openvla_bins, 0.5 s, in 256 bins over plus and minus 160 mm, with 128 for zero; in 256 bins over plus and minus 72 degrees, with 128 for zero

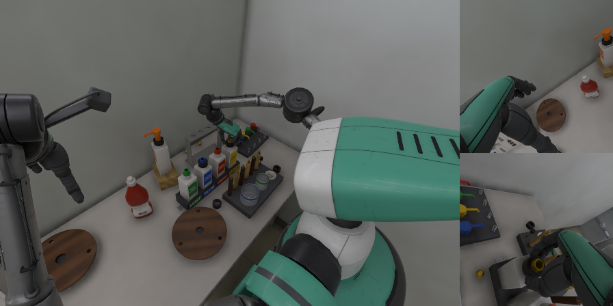R 1 -50 944, -6 72 69, 100 3 6, 32, tips 14 22 124, 24 69 125, 6 70 125, -10 43 56, -22 42 51. L -310 47 397, -6 72 69, 74 50 -45, 96, tips 15 12 123, 21 -106 124, 4 -106 125, -13 -107 122, -28 -104 102. Base. Camera 800, 7 -72 -69

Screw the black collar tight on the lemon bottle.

129 128 128 129 117 117 82 126 115 130 129 135 129 128 135 130 128 128 128 128 128 128 128 128 128 128 128 128 255 128 128 128 128 128 128 128 128 128 128 128 128 128 128 128 128 128 128
